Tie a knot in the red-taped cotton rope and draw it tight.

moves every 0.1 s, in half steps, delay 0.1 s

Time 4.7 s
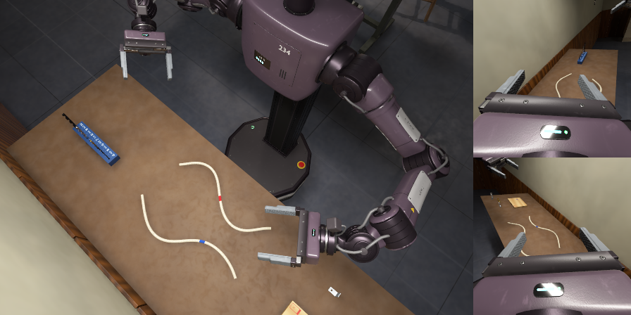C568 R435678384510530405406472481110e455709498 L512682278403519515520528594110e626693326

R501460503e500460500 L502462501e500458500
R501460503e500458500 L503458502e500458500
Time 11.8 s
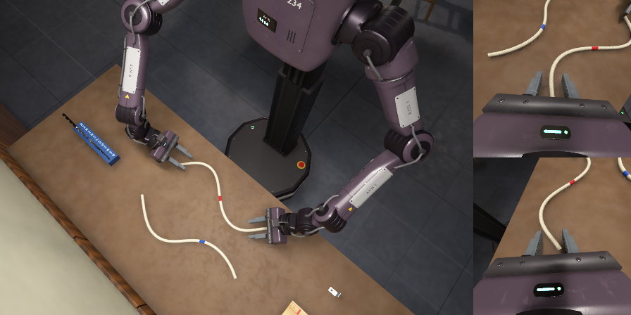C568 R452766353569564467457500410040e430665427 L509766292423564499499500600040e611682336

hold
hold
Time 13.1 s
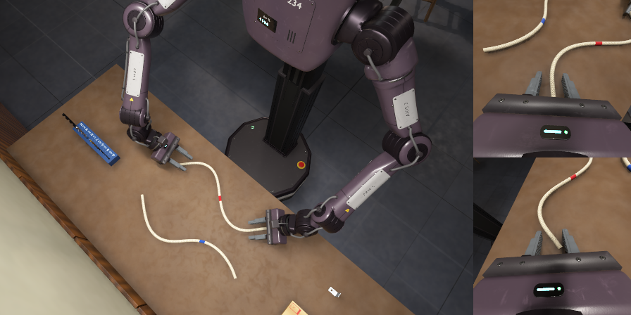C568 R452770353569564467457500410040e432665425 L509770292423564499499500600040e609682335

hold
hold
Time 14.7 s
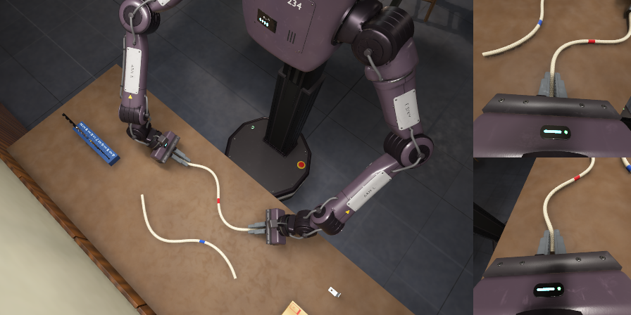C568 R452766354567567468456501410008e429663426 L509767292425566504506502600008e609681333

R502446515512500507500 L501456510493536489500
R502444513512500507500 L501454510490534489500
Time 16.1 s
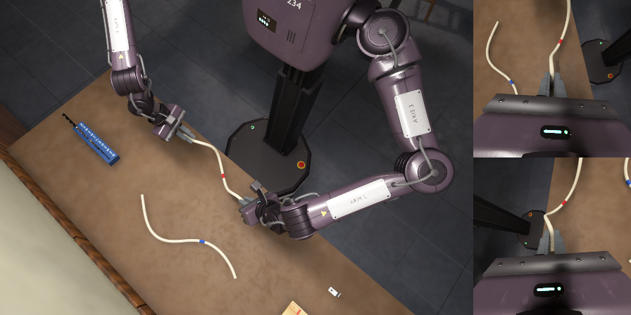C568 R462730360557581484453516413008e418637439 L501738313458581542584517552008e598654307

R561500427496492491500 L432500564509510505500
R549522424493496484500 L433522559515504509500
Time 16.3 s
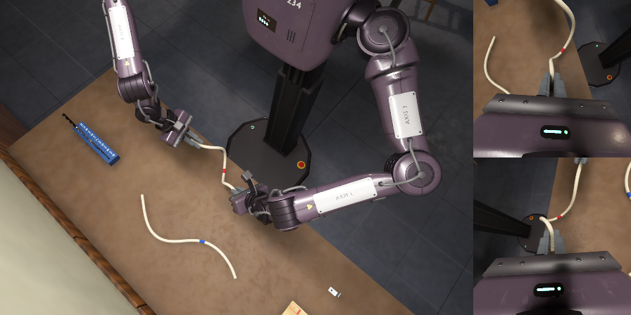C568 R469730354560579485456517412008e419638433 L494737320460579546587517547008e592655306

R532544433488500478500 L438546555522500514500
R511562452482506475500 L451564533524498510500e434532511
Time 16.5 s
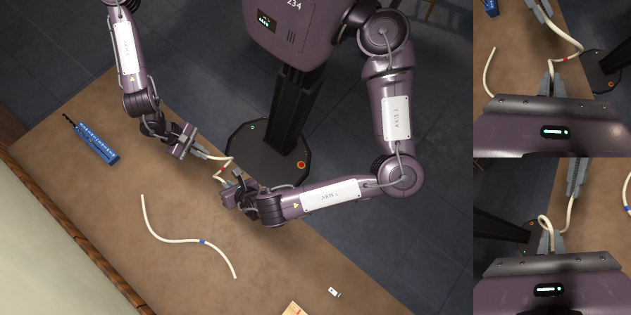C568 R474734345565574484458517411008e422642425 L487741326457574552586517547008e586659307

R490570470480512476500 L464572508520494505500e426516506
R479574480477520481500 L472572492517490499500e424514509
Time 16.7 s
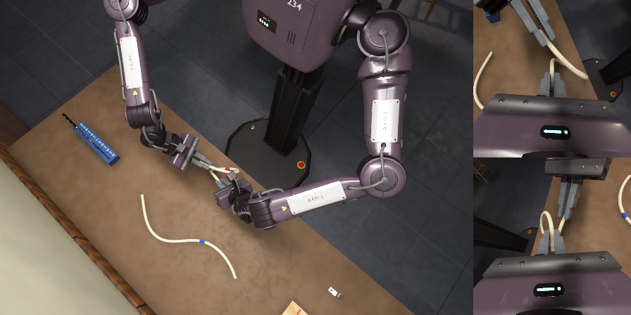C568 R474741340572566478458516411008e425649421 L482749329454567558585515550008e579663308

R477576484476526490500 L477570488513490494500e420518516
R483574485483532501500 L483560471510490492500e419514521
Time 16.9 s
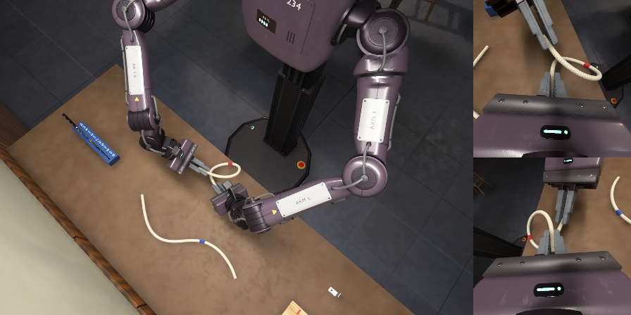C568 R472749337574559466452511413008e428657422 L479757328453564561584510554008e571664309

R492570486491536511500 L492550453506488490500e423510523
R498560487497536517500 L503538438506488490500e430506525
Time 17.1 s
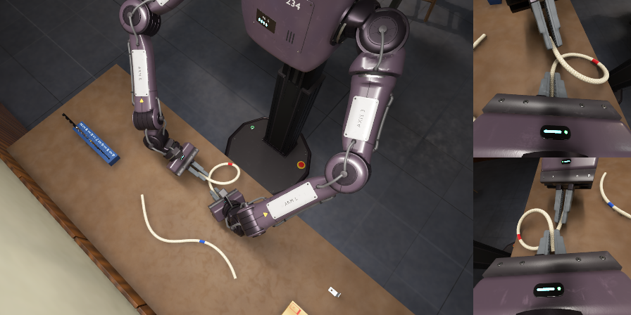C568 R471757335568558455441506419008e430664425 L477764324453563561582505557008e563666311

R501546491501532517500 L508526437504490493500e442508525
R498526496502520513500 L507510458e463508517
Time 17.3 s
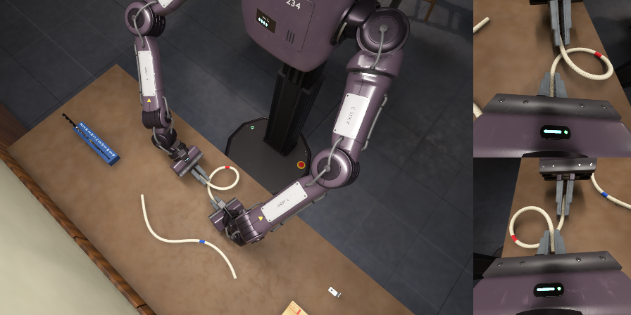C568 R471763333558561447431502427008e432668429 L477768316453564561580501561008e556667314

Le484506511
L503498502500498500500
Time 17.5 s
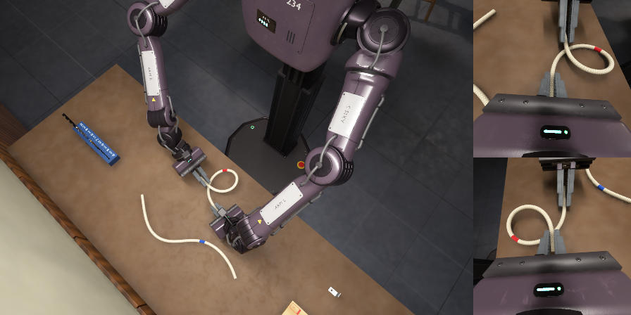C568 R471766333553564444427499431008e433670431 L478769312452564561579500561008e552667315

R501498503
L502498504
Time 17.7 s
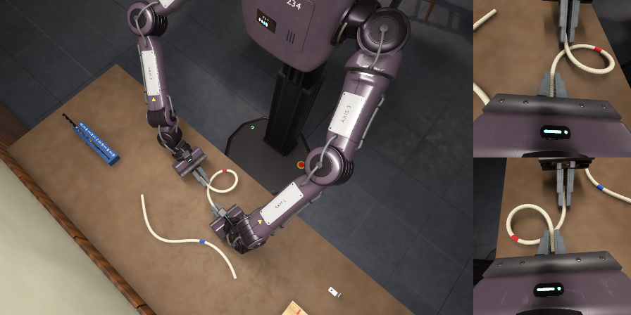C568 R470765333553564444427499431008e433670431 L478769313452564560578500562008e552667315

R503498502
R512498507502500501500
R519500512
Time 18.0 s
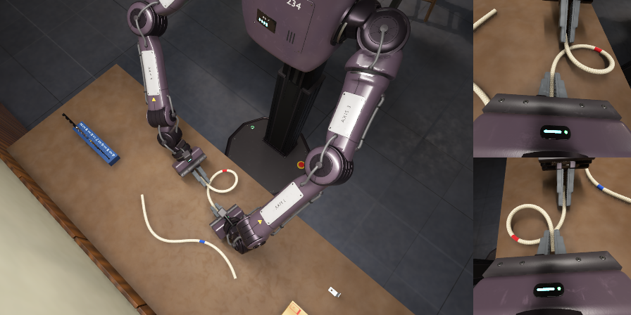C568 R471765333553564444427499431008e433670431 L478769313452564560578500562008e552667315

R520504513
R519508512
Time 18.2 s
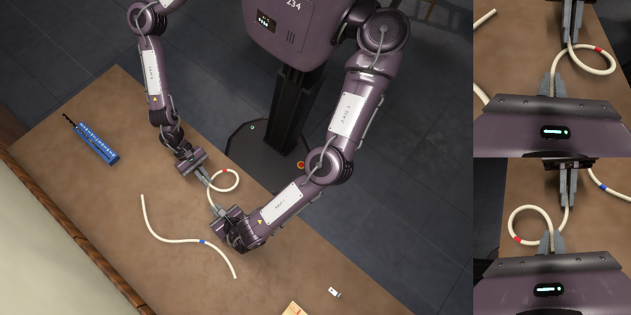C568 R473766334552564444427500431008e432670431 L478769313452564560578500562008e552667315

R509512508
R504512505 L502496504498498499500
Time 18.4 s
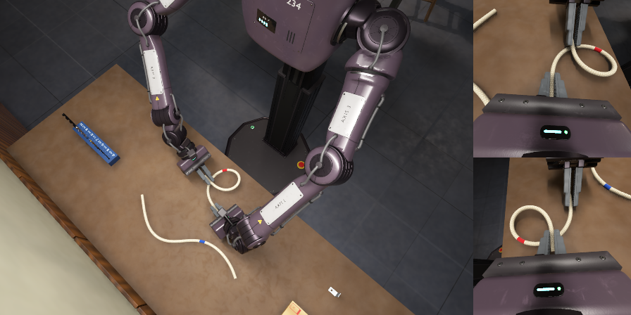C568 R475766335552564444427500431008e433671432 L478769313452564560578500562008e552667315

R501508503 L501488506499484497500
R501508503503500499500 L500476507501470498500e577488470
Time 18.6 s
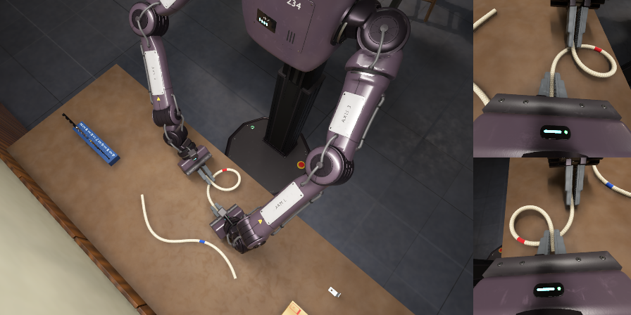C568 R475767335553564444427500431008e433672432 L478768313452564560578500562008e553667315

L502470508500464500500
L499470509499464502500
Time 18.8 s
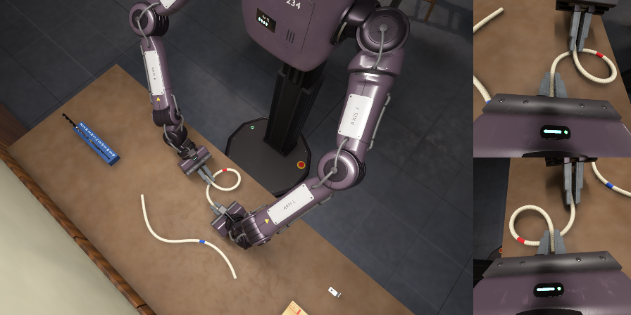C568 R475767335553564444427500431008e433672431 L478766314446565554571499571008e562666311

L497474508499464502500
L496478510500464500500
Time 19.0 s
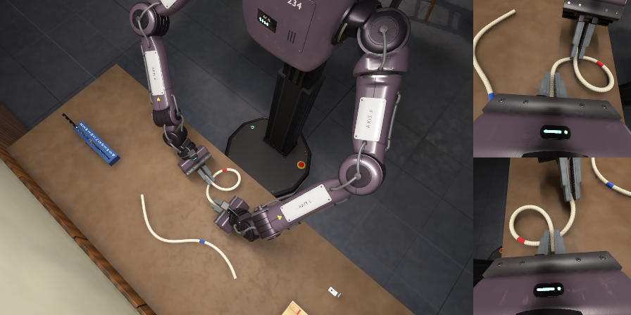C568 R475767335553564444427500431008e433672431 L478763314439565546560500580008e572665309

L496480510500464500500
L499482509502462501500
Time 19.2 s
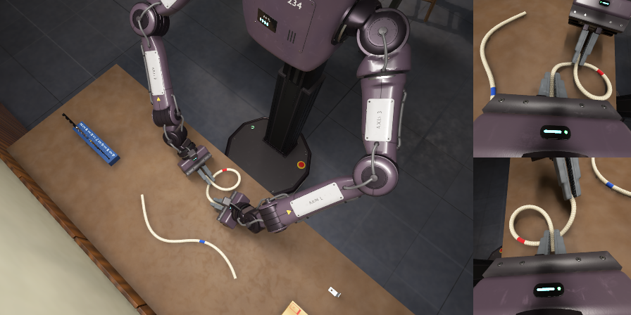C568 R475767335553564444427500431008e433672431 L477761315434565537549500587008e579666310

L501484510501462503500
L500486512499464502500e538518519
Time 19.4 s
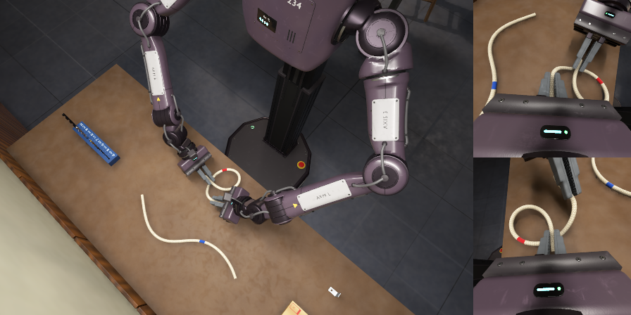C568 R475767335553564444427500431008e434672431 L477759316429565527535499594008e585667311

L497490512499464502500
L497494512500464500500
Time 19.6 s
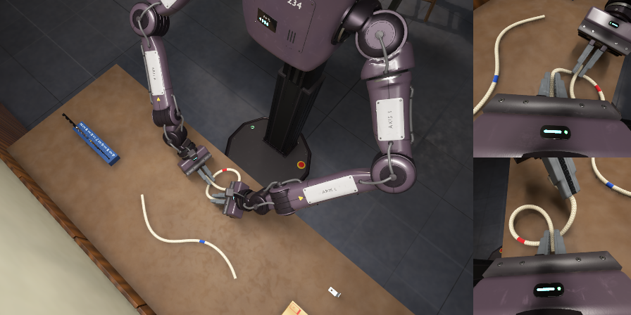C568 R475767335553564444427500431008e434672431 L477758317426565517522500598008e590668313

L500496512500462500500
L500498512499462502500
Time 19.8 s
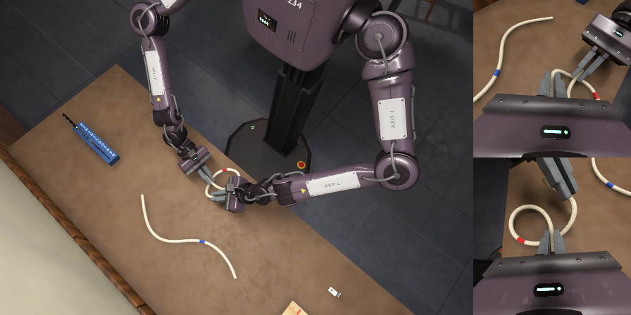C568 R475767335553564444427500431008e434672431 L477757319424565507508500600008e593670315

R501508503502502501500 L499502516498464503500
R501508503502504501500 L498502518498464503500
